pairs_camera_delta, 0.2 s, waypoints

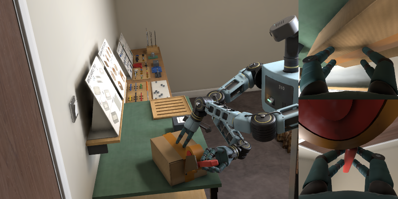R 230 251 1367, -78 15 -60, 20 98 -1, 16, tips 19 -12 129, 19 20 131, -19 16 131, -19 -16 130. L 166 191 1662, -37 78 50, -35 38 -85, 64, tips 19 40 131, 19 -40 131, -19 -40 131, -19 40 132. Base. Camera 1756, -11 -92 -37

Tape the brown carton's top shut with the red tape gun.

R: position x=-19 y=-55 z=+19 rotation rx=-14.7 ry=+3.6 rz=-3.5 grip=-15 thumb thumb_x=+0 thumb_y=+12 thumb_z=-5 index index_x=+0 index_y=-35 index_z=-19 middle middle_x=+0 middle_y=-33 middle_z=-20 ring ring_x=+0 ring_y=+28 ring_z=-14 | L: position x=+0 y=+3 z=+2 rotation rx=-0.3 ry=+0.1 rz=+0.1 grip=+1 thumb thumb_x=+0 thumb_y=+0 thumb_z=+0 index index_x=+0 index_y=-1 index_z=+0 middle middle_x=+0 middle_y=+0 middle_z=+0 ring ring_x=+0 ring_y=-1 ring_z=+0 | base forward=+0 left=+0 turn_left=+0.0
